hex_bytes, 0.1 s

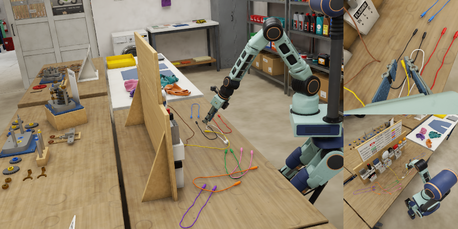R 138 767 1960, -46 82 34, 60 1 80, 28. Base. Camera 855, -3 34 94, 100 10 0

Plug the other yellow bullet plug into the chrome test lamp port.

800800800800800800CCB800800800
